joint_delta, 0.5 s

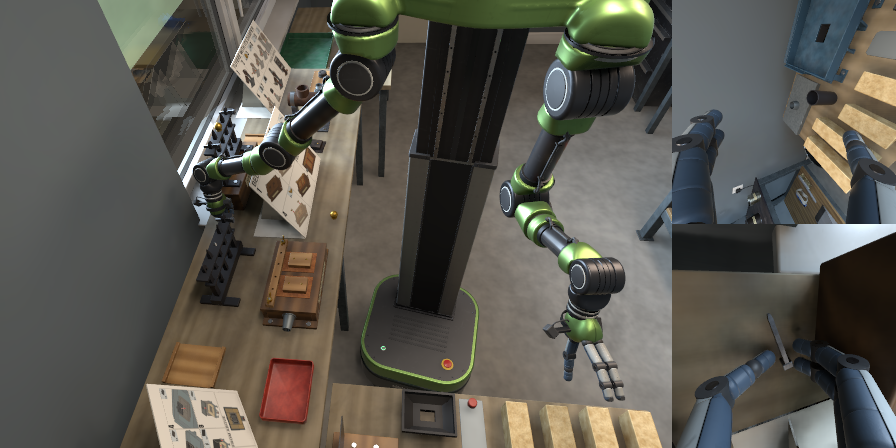R joints 93 35 31 21 -75 66, 45 -760 22, -32 -6 -95, -92 -24 32, 19, tips 0 -18 145, 12 18 147, -12 18 147. L joints 21 -15 131 4 -100 3, 469 358 275, 78 28 -56, -50 -27 -83, 126, tips 0 75 145, 12 -74 147, -12 -74 147. Torso joints 772. Base. Camera 915 -1 1214, -60 -23 -77, -29 96 -6

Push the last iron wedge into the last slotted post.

R501521448501528489482t500508501i500489500m500489500 L499500501500499501500i500500500m500500500 B500500500
